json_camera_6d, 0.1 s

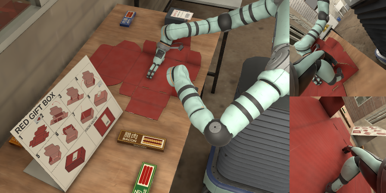R 54 -129 1567, -19 62 76, -46 63 -63, 81, tips 13 -32 88, 18 110 89, 3 111 90. L 163 -36 1392, -3 63 78, -30 74 -61, 0, tips 15 -33 91, 15 -47 93, 5 -37 59. Base. Camera 1033, 0 -70 -72
{"right": {"position": [0.054, -0.129, 1.567], "rotation": [0.867, 0.471, -0.164, -0.460, 0.627, -0.629], "gripper": 0.081, "thumb": [0.013, -0.032, 0.088], "index": [0.018, 0.110, 0.089], "middle": [0.003, 0.111, 0.090]}, "left": {"position": [0.163, -0.036, 1.392], "rotation": [0.955, 0.245, -0.168, -0.296, 0.736, -0.608], "gripper": 0.000, "thumb": [0.015, -0.033, 0.091], "index": [0.015, -0.047, 0.093], "middle": [0.005, -0.037, 0.059]}, "base": [0.000, 0.000, 0.000]}

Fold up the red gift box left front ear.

{"right": {"position": [0.055, -0.119, 1.579], "rotation": [0.869, 0.465, -0.168, -0.458, 0.630, -0.627], "gripper": 0.081, "thumb": [0.019, -0.026, 0.093], "index": [0.018, 0.104, 0.093], "middle": [0.007, 0.104, 0.095]}, "left": {"position": [0.160, -0.028, 1.394], "rotation": [0.955, 0.239, -0.174, -0.295, 0.735, -0.610], "gripper": 0.000, "thumb": [0.015, -0.033, 0.090], "index": [0.016, -0.046, 0.091], "middle": [0.005, -0.037, 0.063]}, "base": [0.000, 0.000, 0.000]}
